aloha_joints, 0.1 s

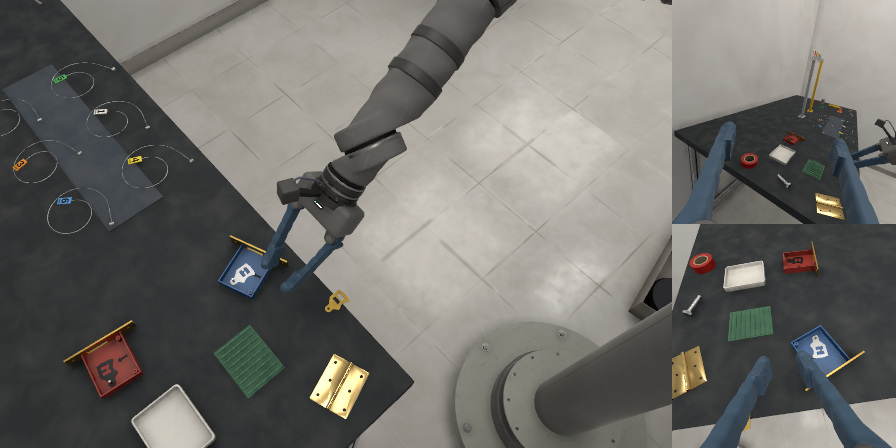R joints 91 19 -121 77 -104 22 16, 702 9 61, 46 49 -74, 74 -67 2, 34. L joints 36 99 -67 137 118 42 119, 506 362 273, 97 -24 -7, -25 -97 -1, 124. Camera 582 325 799, 6 -48 -87, -99 -12 0
[0.635, 1.724, -1.178, 2.393, 2.065, 0.733, 2.074, 1.00, 1.589, 0.329, -2.117, 1.339, -1.822, 0.386, 0.282, 0.28]

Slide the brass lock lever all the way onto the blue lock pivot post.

[0.635, 1.724, -1.178, 2.393, 2.067, 0.734, 2.071, 1.00, 1.542, 0.432, -2.055, 1.584, -2.308, 0.475, 0.665, 0.28]
